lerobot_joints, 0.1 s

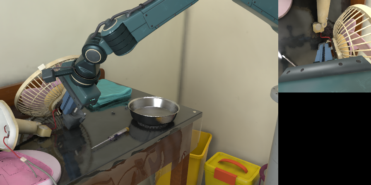R joints -17 58 70 37 30 -50, 648 35 74, 37 -44 -82, 55 -61 57, 5. Camera 537 856 426, -8 -93 -35, -100 7 4
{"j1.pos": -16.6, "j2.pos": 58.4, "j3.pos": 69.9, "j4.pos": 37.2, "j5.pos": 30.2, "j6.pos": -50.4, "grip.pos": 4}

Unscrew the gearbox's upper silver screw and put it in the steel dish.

{"j1.pos": -16.3, "j2.pos": 58.3, "j3.pos": 69.9, "j4.pos": 37.1, "j5.pos": 30.1, "j6.pos": -30.3, "grip.pos": 6}
